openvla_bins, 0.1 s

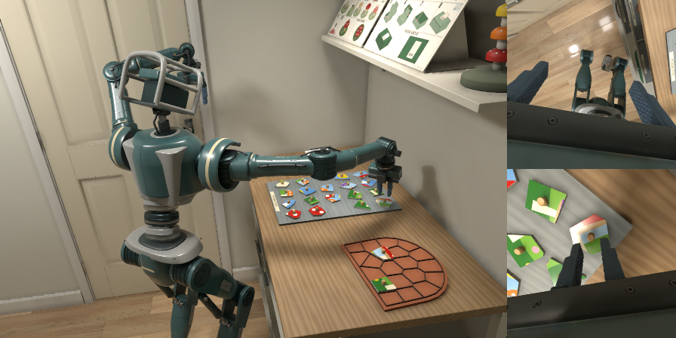R 505 88 1478, 19 80 57, 82 19 -53, 24. L -257 -298 1661, 7 89 44, 86 17 -48, 110. Base. Camera 834, -7 -89 -44

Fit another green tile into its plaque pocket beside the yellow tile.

129 133 133 128 128 128 57 128 128 128 128 128 128 255 128 128 128
